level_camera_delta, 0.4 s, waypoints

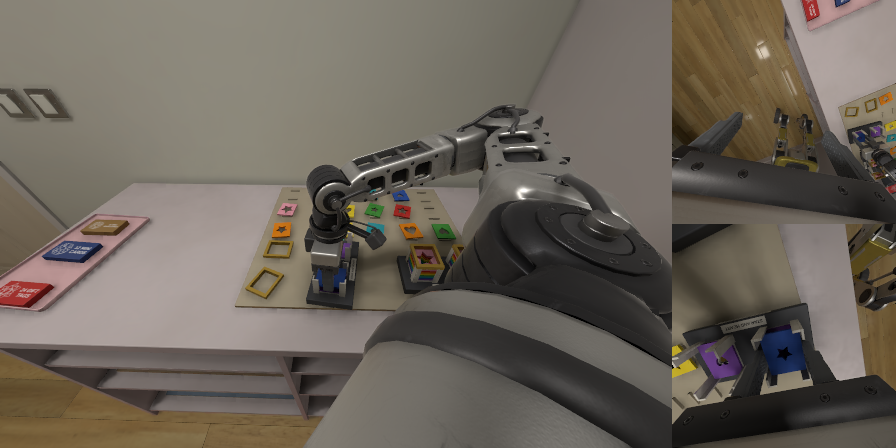R -11 390 297, 0 100 -1, -15 0 -99, 50. L -470 -25 41, 0 100 0, 64 0 77, 110. Base. Head -50 40. Camera 1315, 0 64 76, 100 0 0

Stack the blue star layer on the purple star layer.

R500514500500500500497 L500500500 B500500500
